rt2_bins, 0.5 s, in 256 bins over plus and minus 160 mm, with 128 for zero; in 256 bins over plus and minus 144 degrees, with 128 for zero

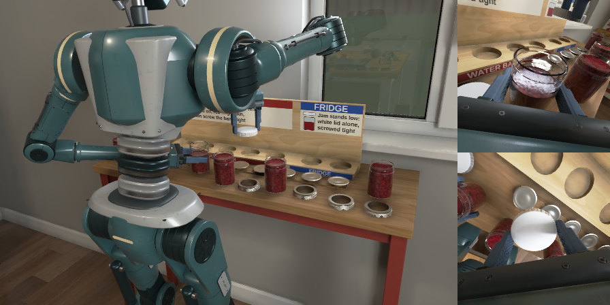R 410 -72 159, -1 -1 -100, 73 -68 0, 71. L 351 76 61, 66 -73 -18, -74 -67 -1, 67. Base. Camera -656 -590 531, 82 45 -36, 47 -88 -5

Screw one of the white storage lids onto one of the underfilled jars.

0 91 223 126 128 128 148 114 128 128 128 128 128 128 123 128 128 128
